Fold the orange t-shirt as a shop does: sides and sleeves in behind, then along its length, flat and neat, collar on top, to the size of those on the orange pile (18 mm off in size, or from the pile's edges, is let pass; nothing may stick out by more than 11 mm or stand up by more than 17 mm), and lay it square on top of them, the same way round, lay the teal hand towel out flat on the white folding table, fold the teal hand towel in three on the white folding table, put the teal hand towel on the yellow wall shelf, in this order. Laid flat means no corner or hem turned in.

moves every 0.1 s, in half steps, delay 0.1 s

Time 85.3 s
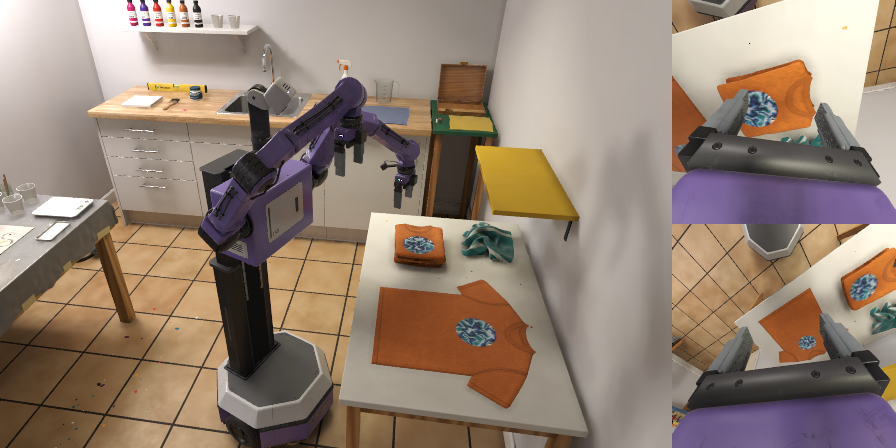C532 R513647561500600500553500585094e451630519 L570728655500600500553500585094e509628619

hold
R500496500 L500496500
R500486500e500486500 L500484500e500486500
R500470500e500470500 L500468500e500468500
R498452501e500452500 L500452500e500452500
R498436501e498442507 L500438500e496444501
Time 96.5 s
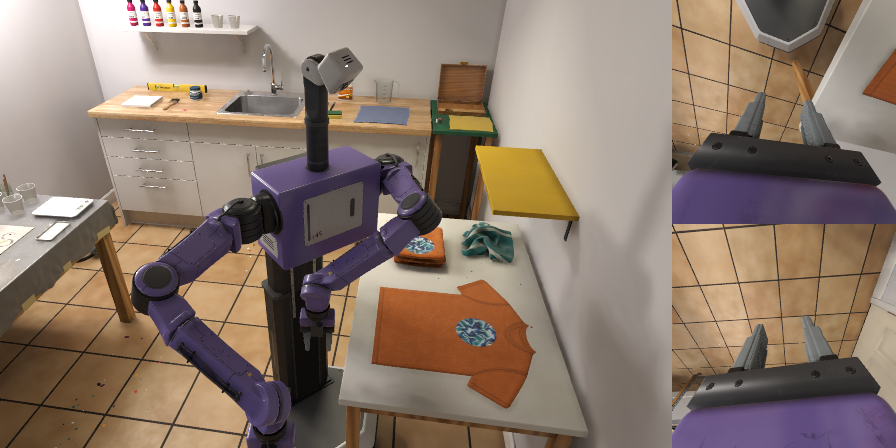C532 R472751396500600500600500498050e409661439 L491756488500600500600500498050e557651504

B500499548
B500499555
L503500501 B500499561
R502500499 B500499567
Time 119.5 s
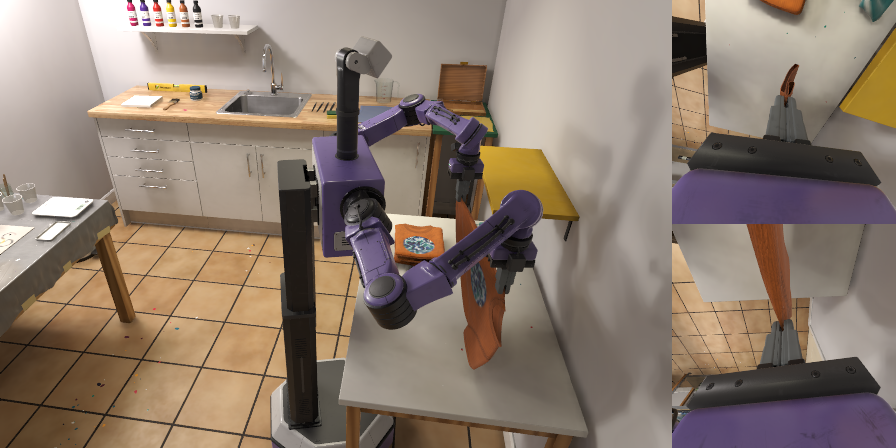C532 R598678458500600501600500497004e530659430 L602678567500600500600500496004e571631647

B500500419
L497500499 B500500416
B500500413
B500500411
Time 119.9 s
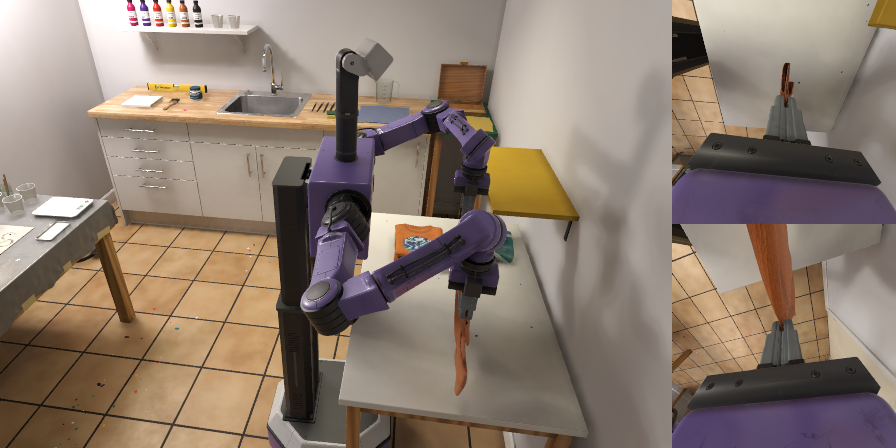C532 R570678437501600501596499473004e499659426 L599678542500600501596500473004e589631628

B500500410
B500500410
B500500410
B500500410
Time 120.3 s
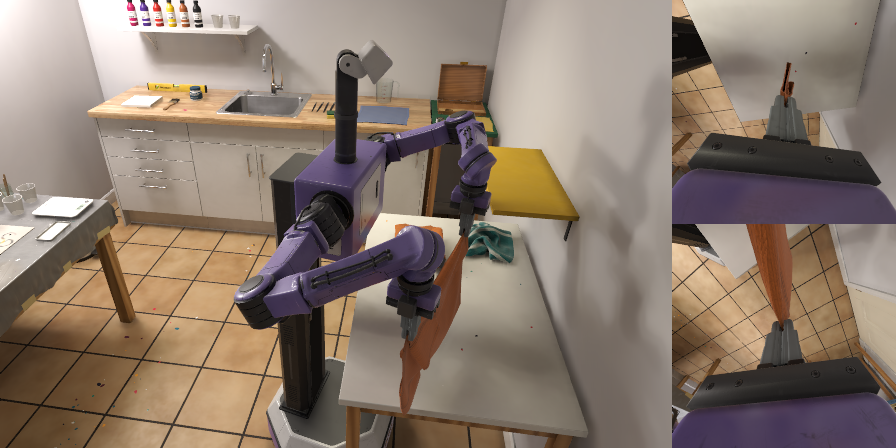C532 R537678423501600500587499450004e465659430 L591678517500600501586500450004e603631603

B500500410
B500500411
B500500413
B500500416
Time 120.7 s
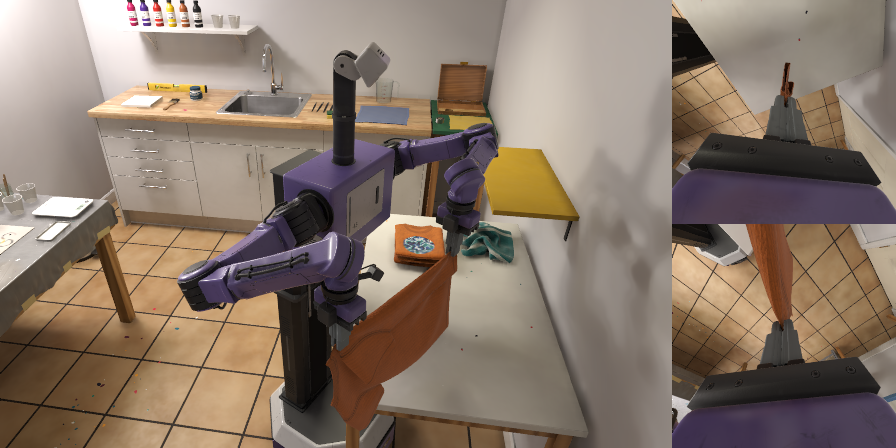C532 R501678418501600500571499430004e433659443 L577678495500600500571500430004e611631575

B500500419
B500500423
B500500427
B500500431
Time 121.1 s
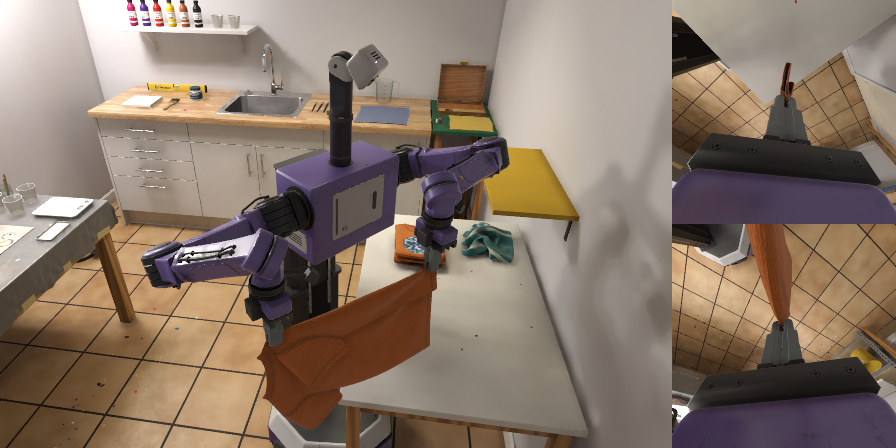C532 R468678421501600500553499415004e408659461 L560678479501600500553500415004e611631549

B500500435
B500500441
L503500501 B500500446
B500500452
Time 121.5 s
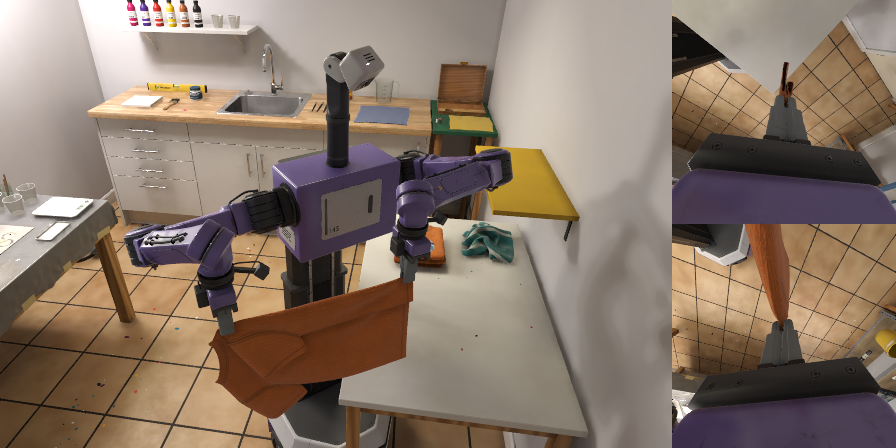C532 R443678429501600500537499407004e390659480 L545678469501600500537500407004e606631528

B500500458
B500500465
B500500471
R504500499 L503498501 B500500477
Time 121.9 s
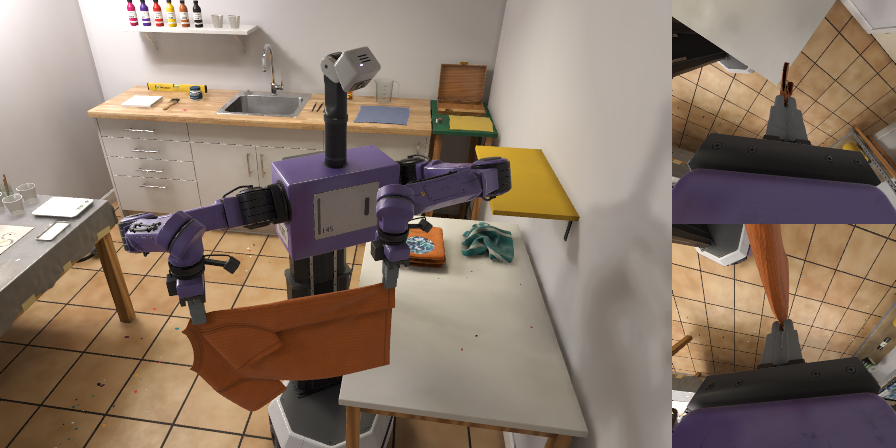C532 R428678436501600500526499403004e381659494 L534678464501600500526500403004e602631515

B500500484
B500500491
L503500501 B496500497
B484500500
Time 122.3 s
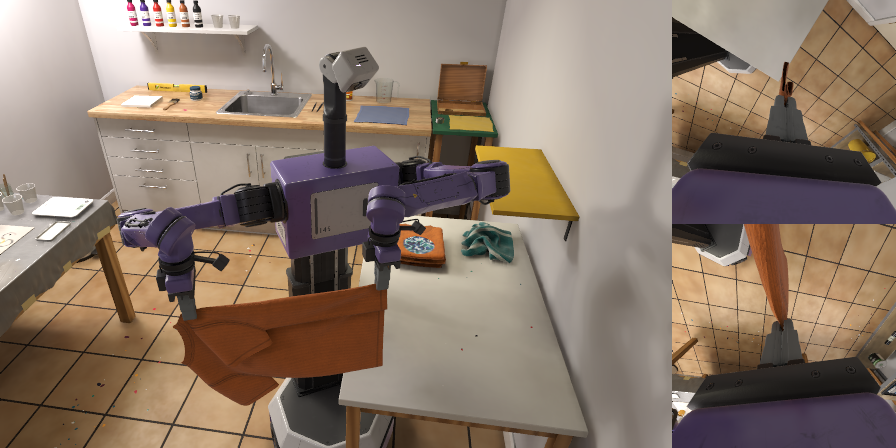C532 R424678439501600500522500402004e378659499 L530678463501600500522500402004e599631510

R501498502 B468500501
B456500501
B453500500
B460500500
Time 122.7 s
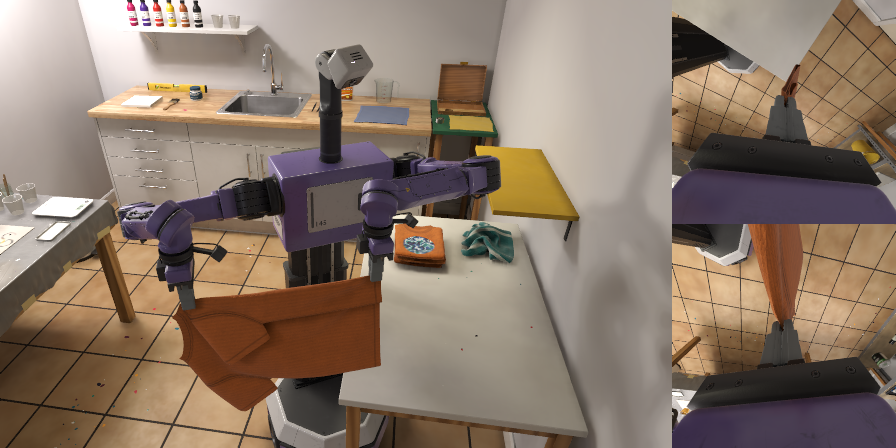C532 R420678450501600500522500403004e374659509 L526678475500600500522500403004e596631520

B475500500
R506504486503500501500
hold
hold
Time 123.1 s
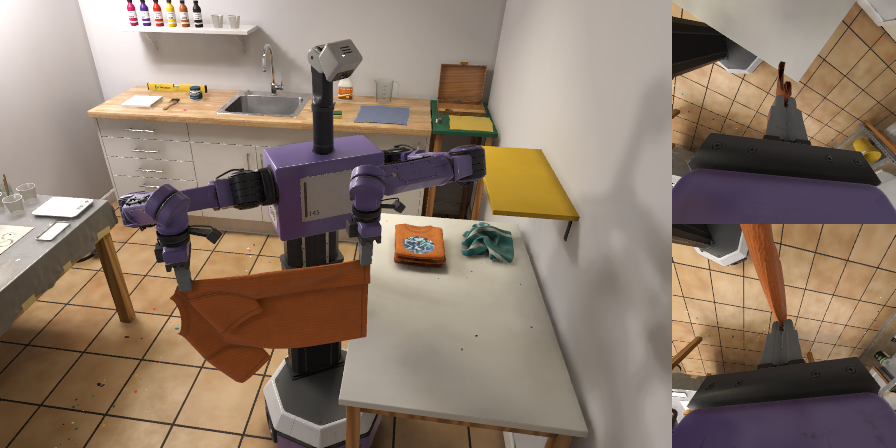C532 R416678460501600499522499403004e370659520 L522677485501600499522499402004e591631531

hold
hold
R497496511
hold
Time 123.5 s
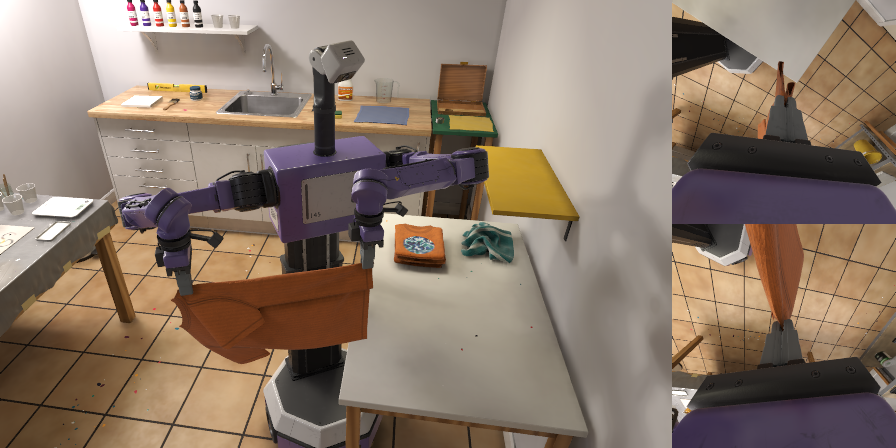C532 R416678459501600500522500403004e370659519 L522678484501600500522500403004e592631530

hold
hold
hold
hold
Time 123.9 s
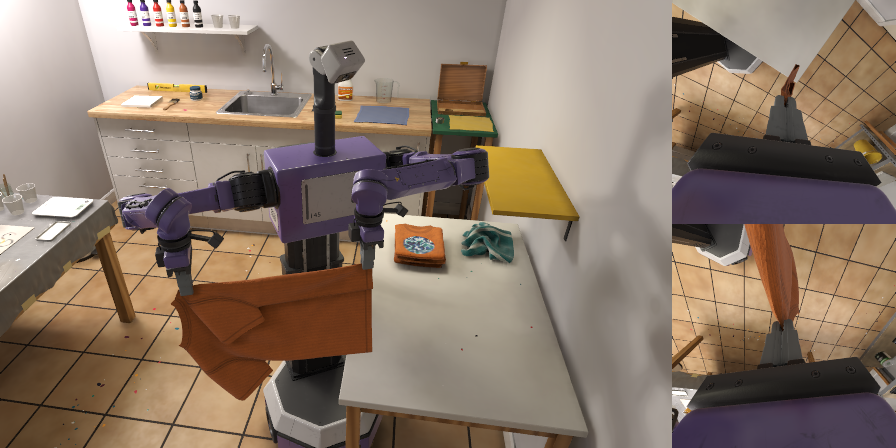C532 R417678459500600500522500403004e370659520 L523678483500600500522500403004e592631530

hold
hold
hold
hold
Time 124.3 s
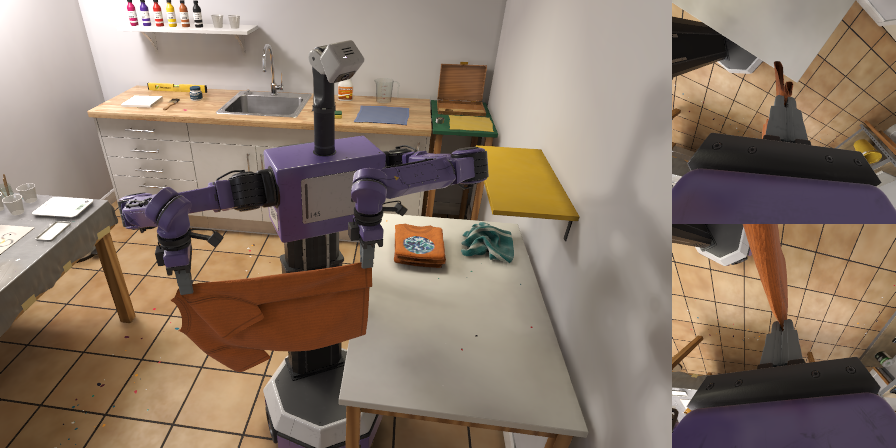C532 R416678459501600500522500403004e370659520 L522678484501600500522500403004e592631530

hold
hold
hold
hold
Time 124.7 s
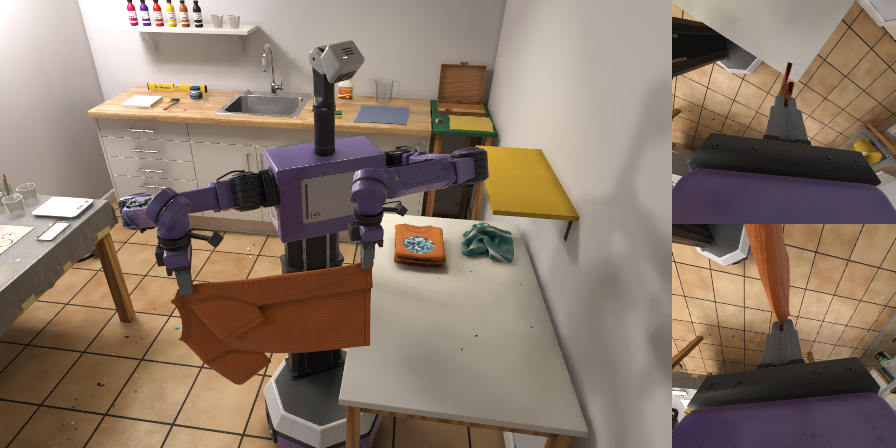C532 R416678459501600500522500403004e370659520 L523678484501600500522500403004e592631530

hold
hold
hold
hold
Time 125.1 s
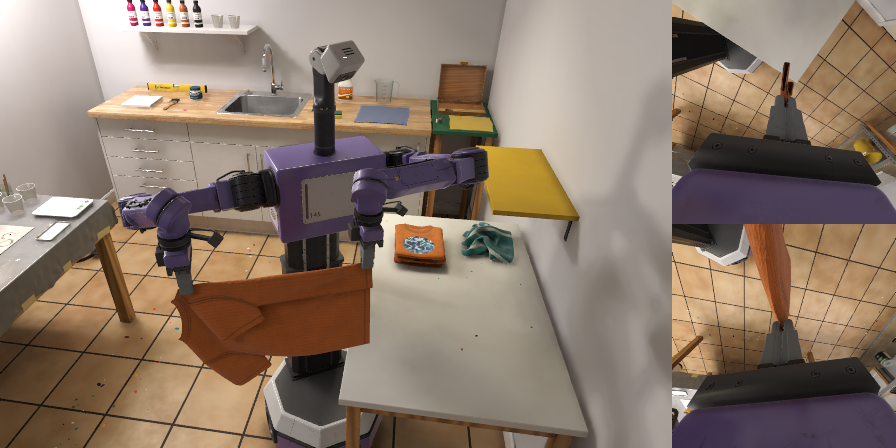C532 R416678459501600500522500403004e370659520 L523678484501600500522500403004e592631530

hold
hold
hold
hold
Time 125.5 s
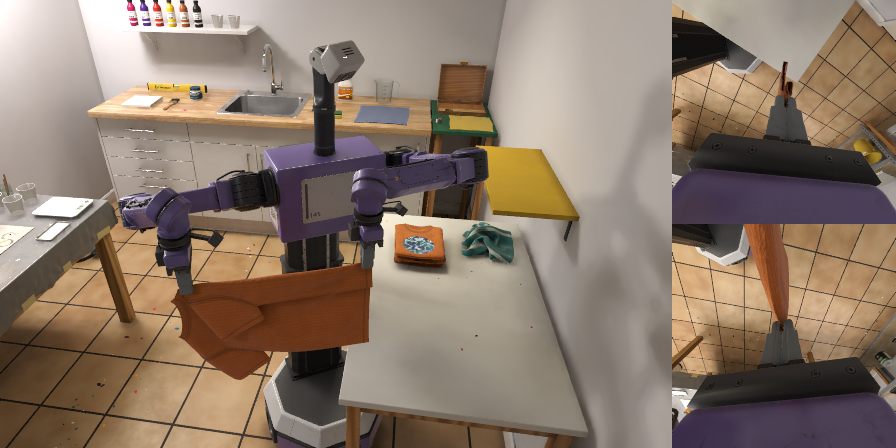C532 R416678459501600500522500403004e370659520 L523678484501600500522500403004e592631530

hold
hold
hold
hold
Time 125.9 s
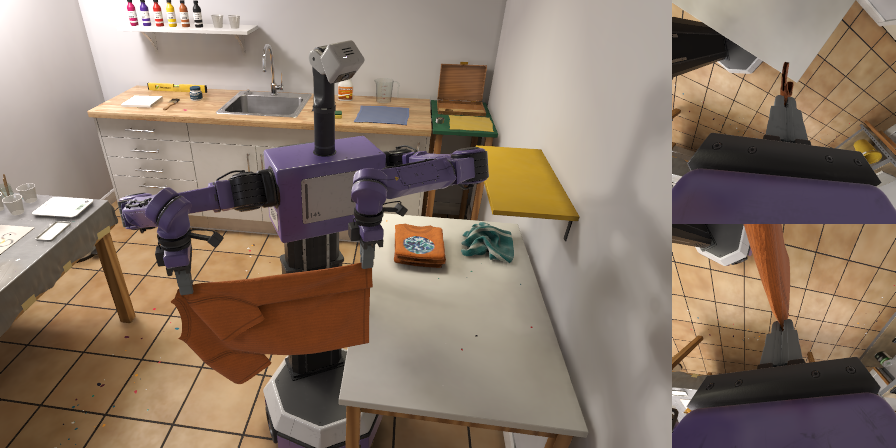C532 R416678459501600500522500403004e370659520 L523678484501600500522500403004e592631530

hold
hold
hold
hold
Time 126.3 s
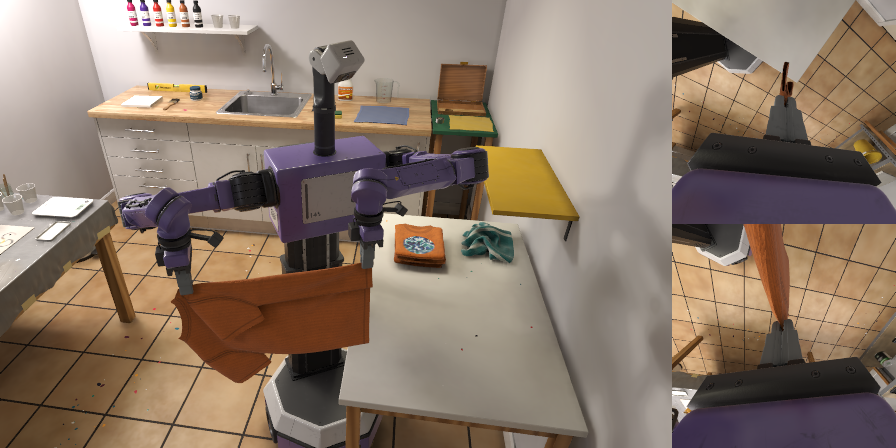C532 R416678459501600500522500403004e370659520 L523678484501600500522500403004e592631530

hold
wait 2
B499500497
B493500488
B485500473
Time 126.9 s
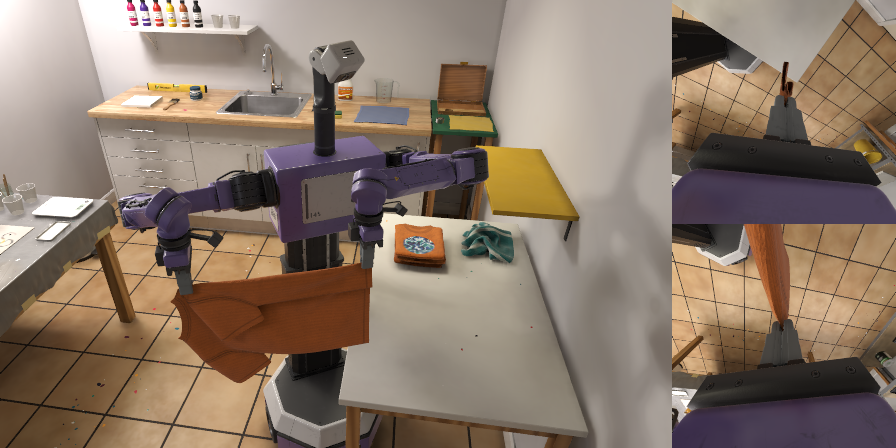C532 R416678459500600500522500402004e370659520 L522678484500600500522500402004e592631530

R496498506 B477501457
L492496509 B470502444
R490498509 B464502434
B460503428
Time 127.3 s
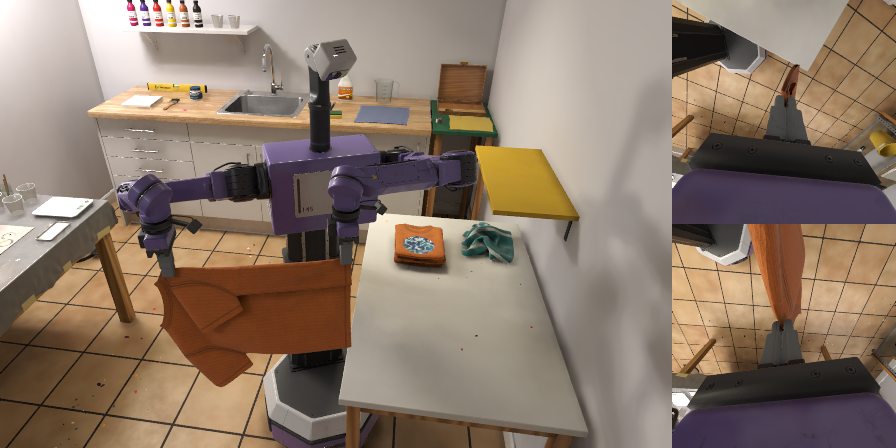C532 R398678480500600500509500400004e362659541 L506678490500600500509500400004e583631528

L501498502 B458503424
R503498503 B458503423
B459503427
B463503432
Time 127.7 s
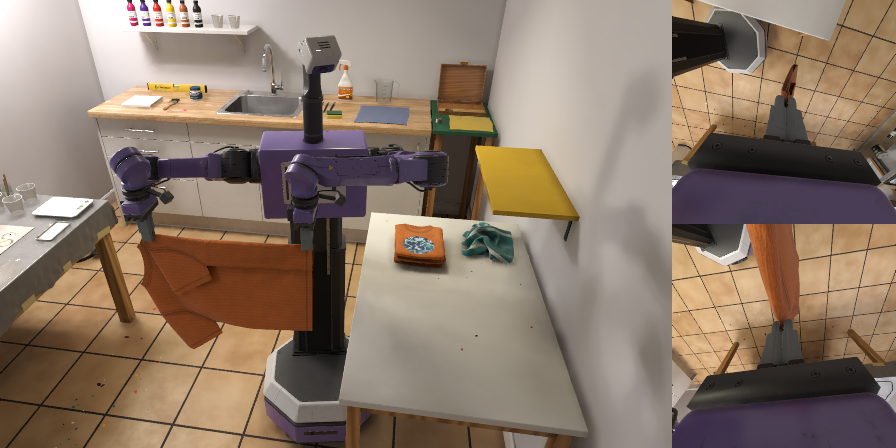C532 R373678519501600500488500401004e352659586 L481678506501600500488500401004e565631526

B467502441
B474501454
R504500492 B481501467
L506502494 B490501481
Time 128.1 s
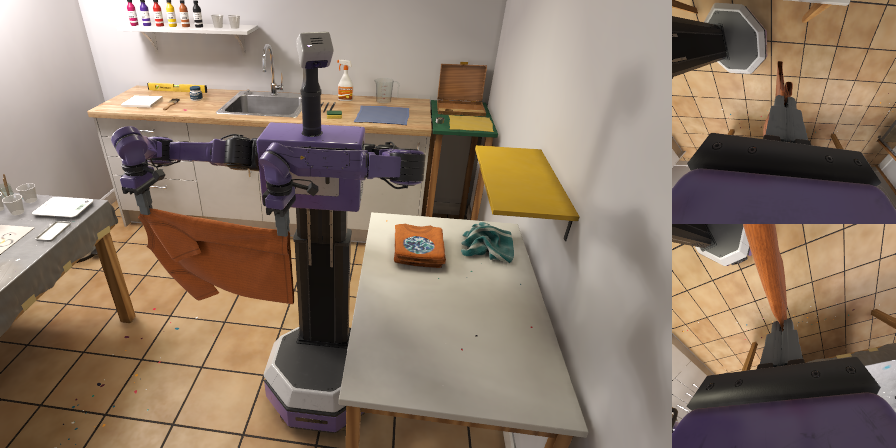C532 R361678552501600499472499404004e351659624 L466677521501600499472500404004e550630527

R503500491 B499500492
R503500491 B510500497
L502502493 B522500493
B533500488
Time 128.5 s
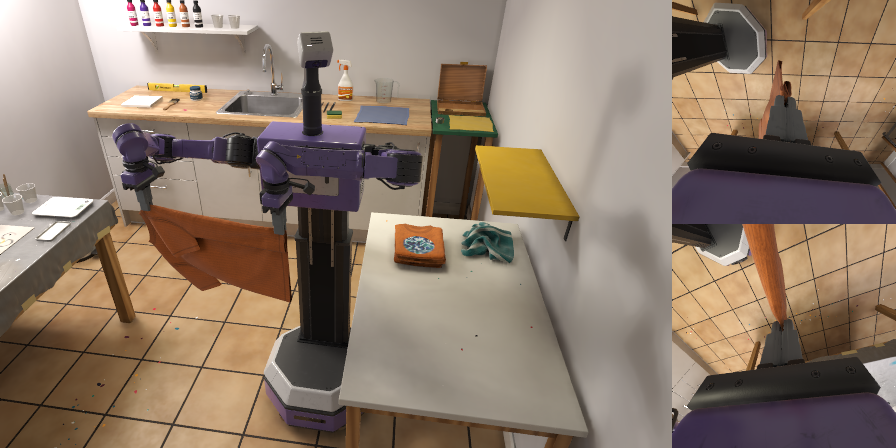C532 R360678553500600499470499405004e351659629 L464677521500600499470499405004e547631526

B543500483
B552499481
B559499479
R497502499 B565499478
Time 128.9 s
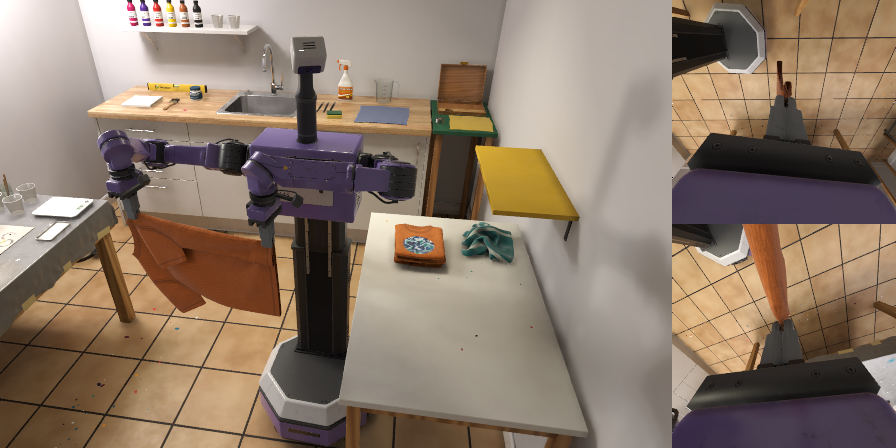C532 R354678540500600499466500406004e349659617 L456678503500600500465500406004e541631508

B569499478
L499500498 B571499476
B571498476
B569499477
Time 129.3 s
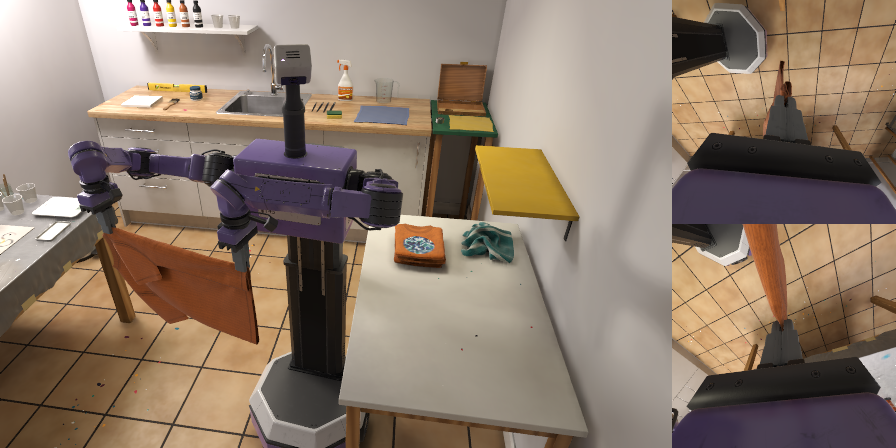C532 R343678521500600500460500408004e343659599 L443678477500600500460500408004e528630477

B565499479
R501498502 B559499482
B552499482
B544499486
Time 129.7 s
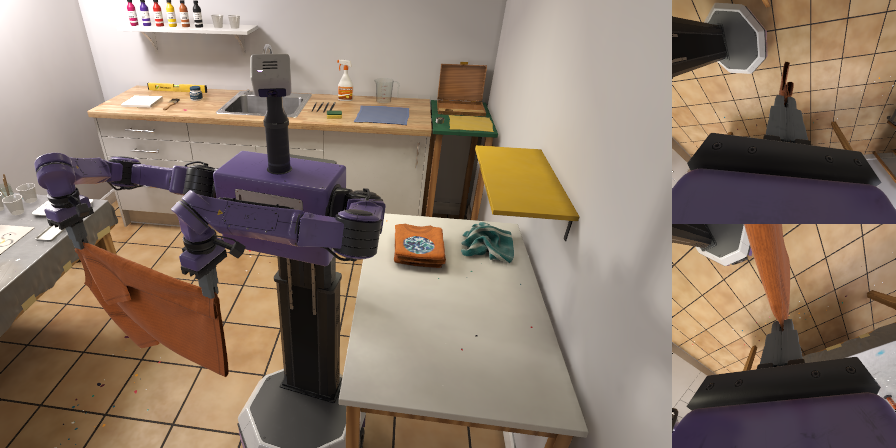C532 R332678504501600500454500411004e337659582 L429678454501600500454500411004e514630449

B533499490
B522500493
B510500498
B503500503
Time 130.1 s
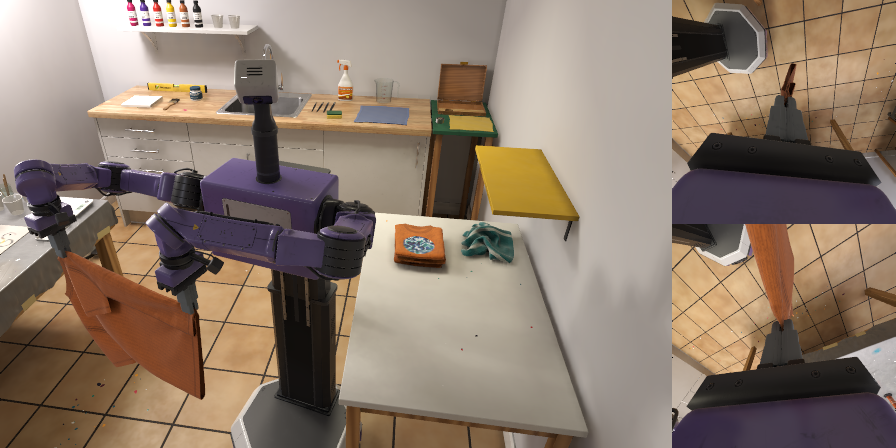C532 R326678495501600500452500412004e333659572 L422678443501600500452500412004e505630434

B498500512
R503498503 B498500523
L503500497 B497500533
R502500493 B497500541
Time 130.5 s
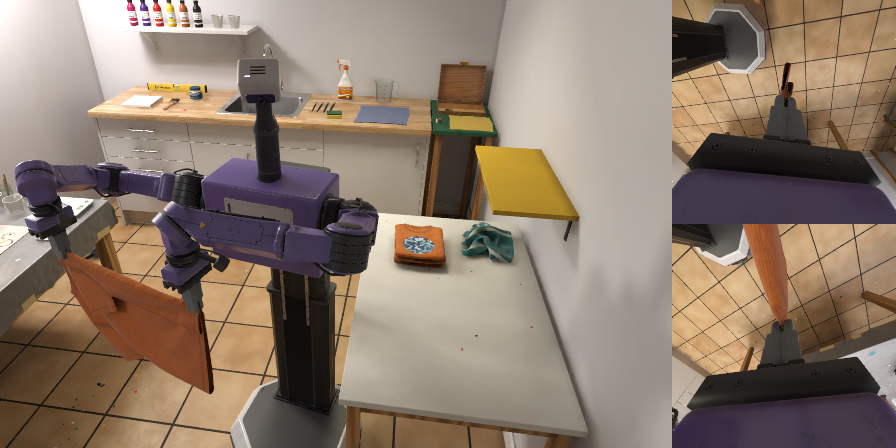C532 R329678492500600499455500411004e332659569 L426677444500600499455500411004e508630435

R502500493 B496500549
L504500501 B495499557
B494499564
R503498501 B494499570
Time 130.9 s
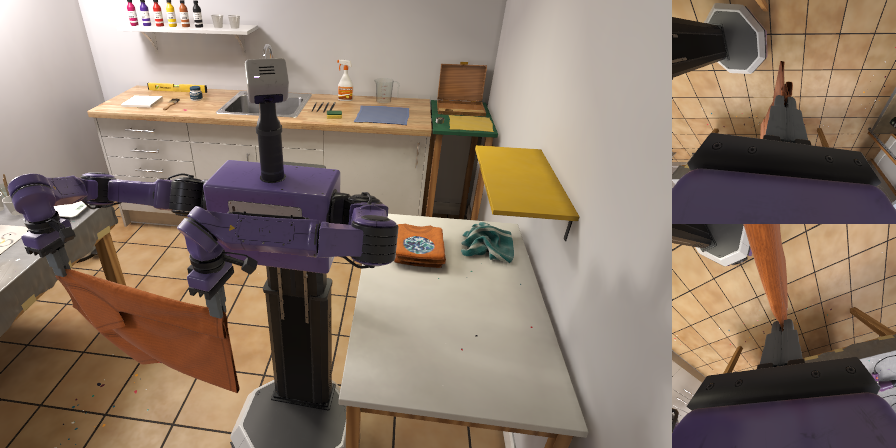C532 R337678474501600500469500405004e329659552 L441678440501600500469500405004e522630443

B494499575
B493499580
R501500497 L502500499500498500500 B493499583
R503498501500498500500 B493499585
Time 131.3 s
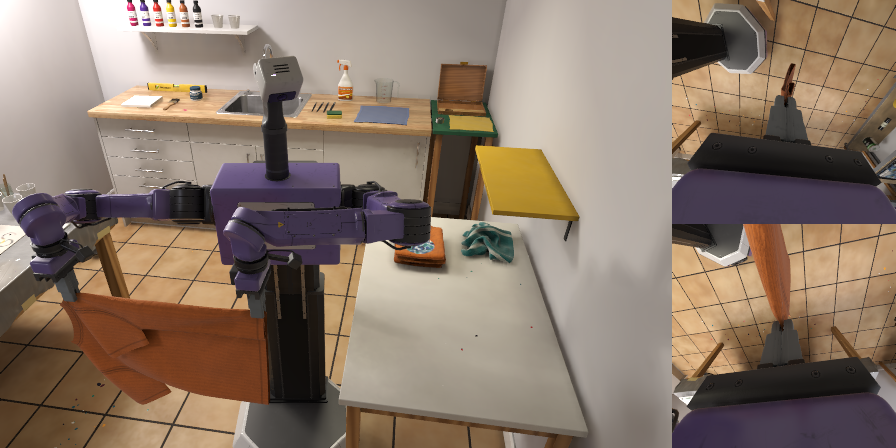C532 R355678450501600500490500401004e330659526 L464678440501600500490500401004e542631460

R503498501 B493499586
B493499586
B493499585
B493499583
